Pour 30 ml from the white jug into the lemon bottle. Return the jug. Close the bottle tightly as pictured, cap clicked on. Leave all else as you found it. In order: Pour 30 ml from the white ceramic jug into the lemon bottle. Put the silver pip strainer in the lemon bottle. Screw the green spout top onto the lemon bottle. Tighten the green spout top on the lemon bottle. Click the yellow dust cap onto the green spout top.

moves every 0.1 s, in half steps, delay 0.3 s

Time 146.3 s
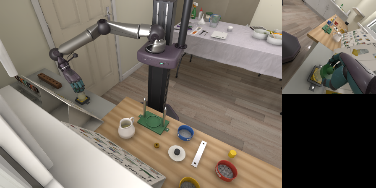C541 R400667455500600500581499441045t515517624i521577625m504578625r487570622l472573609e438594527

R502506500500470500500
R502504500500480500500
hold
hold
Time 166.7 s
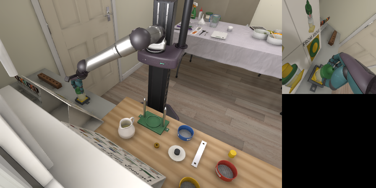C541 R399670455500600498427502569045t516517624i521577625m504577625r487571621l472573609e499576432

R506504504504612498500
R506504504502590496500
R506504502502570496500t505531491i500482496
R506504502500556496500
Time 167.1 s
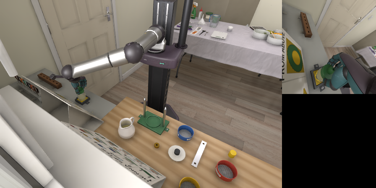C541 R398670455498600499493501600045t513518624i521577625m504578625r487571621l472573609e491592432

R506502502500546496500t508531492i499482497
R506502502500536496500
R506502502500524496500t512531492i498483497
hold
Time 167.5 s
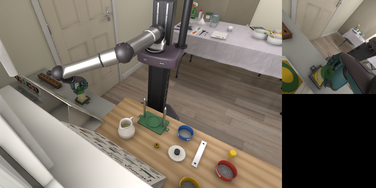C541 R398670455498600500532500595045t510518624i522576625m505579625r487571621l472573609e479595438

R506502500500506498500t514531492i498485496
hold
Rt515530493i498485497m499489498
Rt516530492
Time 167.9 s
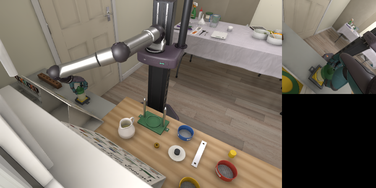C541 R398670455499600500543500590045t509518624i522576625m505579625r487571621l472573609e474596441

hold
R504502502
R504502502500510500500
R504502502500526500500t515531492i497484497
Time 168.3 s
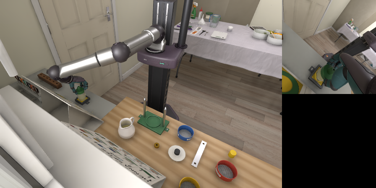C541 R399670455500600500543500590045t510517624i522576625m505579626r487571621l472573609e474596441

R504502502500536500500
R504502502500532500500t516531491m498488497
R504502502
Rt517531491
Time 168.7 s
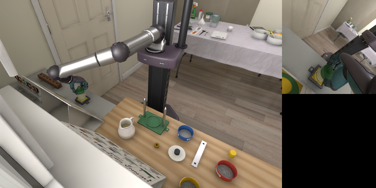C541 R399670455499600500548500588045t511518624i522576625m505579626r487571621l472573609e473596441

hold
Rt518530492m500489498
hold
hold
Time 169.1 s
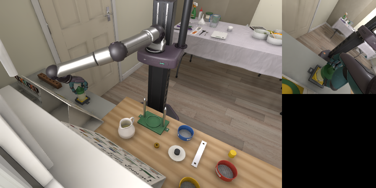C541 R399670455499600501555500583044t511518624i522576625m503578625r487571621l472573609e470597444

Rt511517497i498491499m500494499
Rt501502500i500499500m500499500
Rt500498500i500502500m500502500r500502500l500502500
Rt500497500i500504500m500504500r500505500l500505500
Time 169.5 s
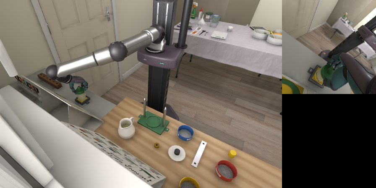C541 R399670455499600501555500583045t512518624i522576625m503578626r487571621l472573609e470597444

Rt502491500i499509500m500509500r500513500l500513500
Rt503491500m501505500
Rt504495500i499503500m501501500
Rt502500500
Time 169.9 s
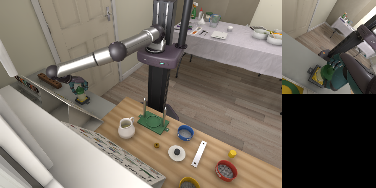C541 R399671455500600501557500582050t511514624i523578626m503580626r487573621l472575609e470597444

hold
hold
Rt501501501
R502492502t501502501r500496500l500496500
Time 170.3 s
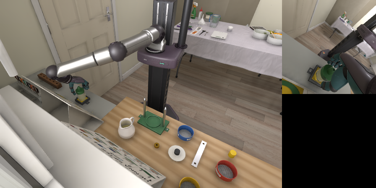C541 R399671455500600501557500582062t514508624i522584626m504584626r487584621l472586609e470597444

R502472502500496500500t501511500i499496500m500497499
R502444500500490500500t500504500m500496500e518478488
R506412498498482500500i500498500m500498500
R520394492498476502500i500499500m500499500
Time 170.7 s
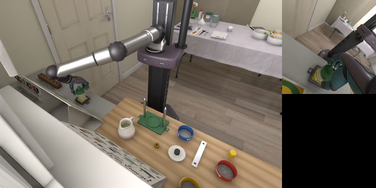C541 R399670455500600501557500582059t515510625i521584626m504584626r487582621l472584609e470597444

R552402475496468508500t500499500
R585424460494460514500m500499500
R609444448492456518500
R621456444490454520500e689436448
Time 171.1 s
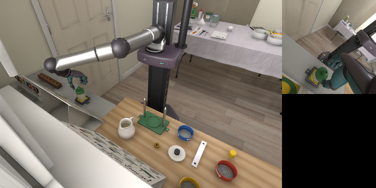C541 R400657454499600499549501587053t515513625i521581626m504581625r487581621l472582609e474591441

R623462444490454520500e693444466
R623464444490454520500e690450484
R623466442490454520500e686452501
R623466442490454520500e680454517
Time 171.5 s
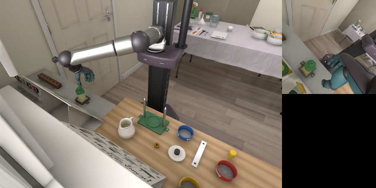C541 R416648446490599493527509596052t515513625i521581626m504580626r487581621l472582609e499579432

R625468442490454518500e675458533
R625468442490454516500e667462545
R625470442490452514500
R625472442492452514500
